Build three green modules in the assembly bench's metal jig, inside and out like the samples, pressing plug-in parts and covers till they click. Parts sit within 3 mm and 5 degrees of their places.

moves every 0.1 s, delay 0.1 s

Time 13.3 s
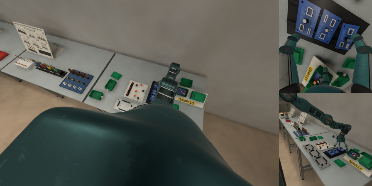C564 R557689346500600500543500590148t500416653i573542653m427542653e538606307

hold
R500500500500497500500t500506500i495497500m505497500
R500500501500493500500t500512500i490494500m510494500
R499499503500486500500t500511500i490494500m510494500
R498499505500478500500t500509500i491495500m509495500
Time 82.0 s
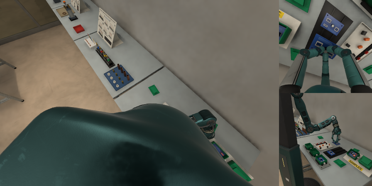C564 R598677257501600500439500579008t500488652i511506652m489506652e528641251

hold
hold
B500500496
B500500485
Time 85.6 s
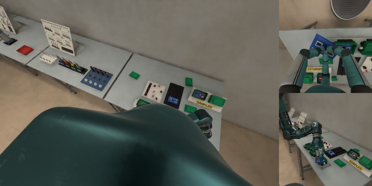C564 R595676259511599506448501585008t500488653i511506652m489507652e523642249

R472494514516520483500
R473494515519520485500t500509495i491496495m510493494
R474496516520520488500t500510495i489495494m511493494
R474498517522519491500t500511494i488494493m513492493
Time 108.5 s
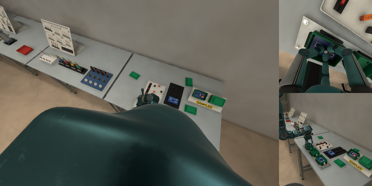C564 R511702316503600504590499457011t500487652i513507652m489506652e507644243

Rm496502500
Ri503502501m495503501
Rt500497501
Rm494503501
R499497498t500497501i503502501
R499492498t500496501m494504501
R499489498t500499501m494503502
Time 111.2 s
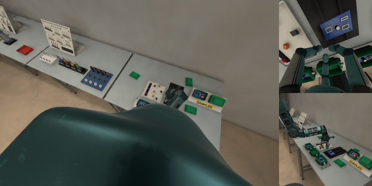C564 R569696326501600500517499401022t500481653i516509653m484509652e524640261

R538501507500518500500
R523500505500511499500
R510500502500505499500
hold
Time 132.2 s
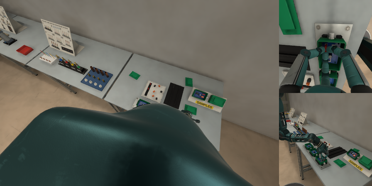C564 R588701286508599511421513441004t500490652i510506652m492505652e508644244

Rt500505497i495494497
Ri496495497m502499499
Ri496495497
Ri496495497
Rt500505498i496495497
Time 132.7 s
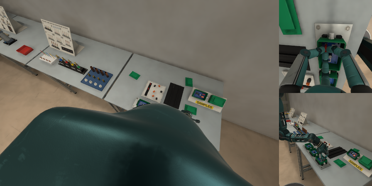C564 R588701286508599511421513441004t500490652i510506652m492505652e508644244

Ri496495497
Ri496495497
Ri496495497
Rt500504498i496496498
Rt500502499i498498499m501499500
Rt500499500i501500500m499500500
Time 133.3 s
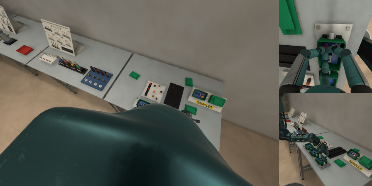C564 R588701286508599511421513441004t500490652i510506652m492505652e508644244

Rt500499500
Rt500498500i502501500m498501500
Rt500497500i502501500m498501500
Rt500496500i503502500m497502500
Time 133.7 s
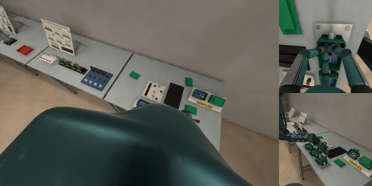C564 R588701286508599511421513441007t500489652i511506652m491505653e508644244

Ri502501500
Rt500496501i500500499
R500499501i499499500
R500498501t500496501
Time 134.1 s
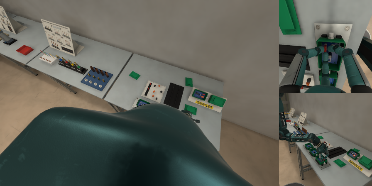C564 R588701286508599511421513441012t500487652i513508652m488507652e508644244

R500496501
R500494501
R500493501t500497501
R500494500
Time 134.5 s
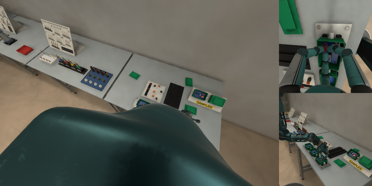C564 R588699286508599511421513441012t500485652i512507652m488507653e508644244

R500496500t500498501
Rt500501500m499501500
Ri501500500
hold
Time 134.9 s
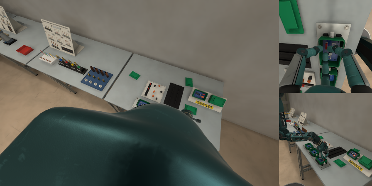C564 R587698286508599511421513441014t500484653i512507652m487507653e508644244

hold
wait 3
R501499500498501501500t500504500i497498500m504498500
R503499499496501502500t500505500i496498500m505497500
R504499499495500504500t500505500
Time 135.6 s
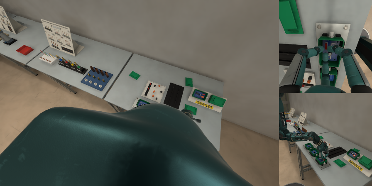C564 R588697286507599509420511441011t500486652i512507652m488507653e508644244

R505499499494499505500t500505500i496498500m505497500
R505499500494500504500t500505500i496498500m505497500
R504499500496500503500t500505500i496498500m505497500
R502503500498500502500t500504500i495497500
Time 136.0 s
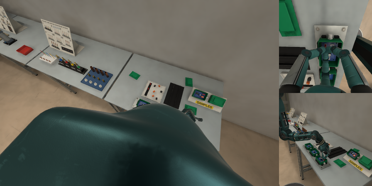C564 R589697285501600501420502440001t500492653i508505653m493504654e514643246

R500507499t500504498i495497498m506496497
R499510499t500506497i493496496m508496495
R499512499i494497496m507496496
R500514499i494496497
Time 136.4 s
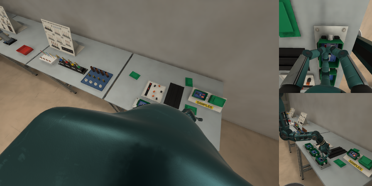C564 R590699286500600501420501440000t500492653i507504653m494503653e516643248

R501515499
R501515499
Rm505497498
Rt500511494i487492491m512493494
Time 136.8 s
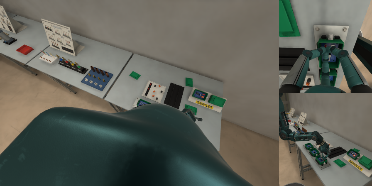C564 R591699286501600502420502440000t500492653i507504654m495503651e517643248

Rt500517490i480488485m519489488
Rt500519489i478487484m521488487
R501508498t500512493i485491489m514492492
R501501499t500500498i497498496m501499499
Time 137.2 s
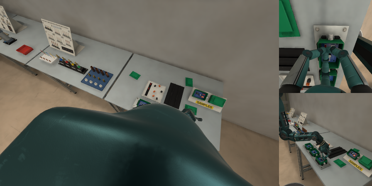C564 R591699286501600501420501440000t500493653i507504653m495503650e517643248

R498489503499498501500t500492499i506504499m492505501
R493478509500495500500t500491500i507504500m491505502
R484479522500488499500
R474489535500482499500m496502501
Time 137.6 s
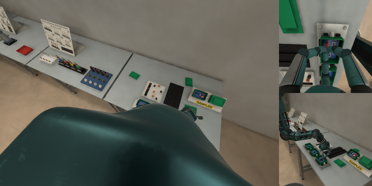C564 R587694288500600501423501436011t500485652i512507652m488507652e514643247

R468498545501477500500
R467503550501475501500
R467505551501474501500
R467505551502474500500
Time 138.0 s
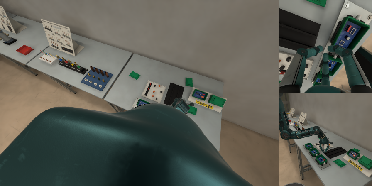C564 R575693307500600501448501415016t500484653i514508653m486508652e515643249

R466504551502474500500
R465504551502474501500
R465504552502474501500
R466504552501474501500
